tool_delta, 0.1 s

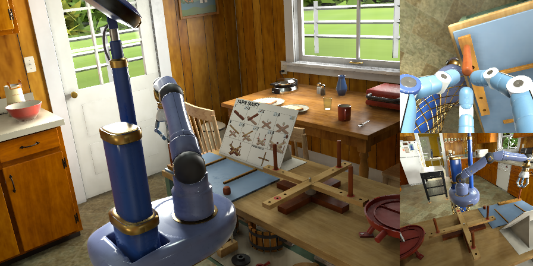R -217 645 1926, 0 100 0, 99 0 -15, 15, tips 0 -17 144, 12 7 143, -13 7 143. Base. Camera 1617, -3 31 95, 99 11 0

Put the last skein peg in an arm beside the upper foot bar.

R500500500500500500502t500497502i505503503m495503503 B500500500
